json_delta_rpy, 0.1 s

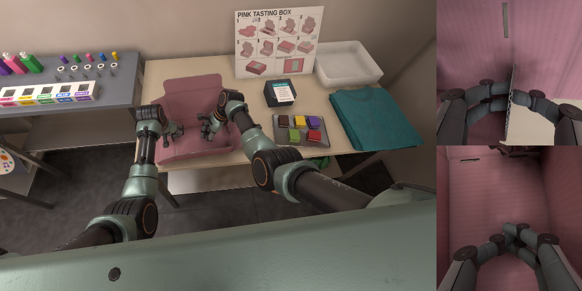R 579 -10 17, 1 44 -90, 100 1 2, 0, tips 0 -1 141, 12 -1 144, -12 -7 138. L 597 125 29, 30 -12 -95, 4 99 -12, 0, tips 0 11 129, 12 -4 131, -12 -5 130. Base. Camera 113 -8 747, 49 -6 -87, -13 -99 0

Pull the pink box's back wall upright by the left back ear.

{"left": {"position": {"x": -0.2, "y": 0.4, "z": -1.2}}}
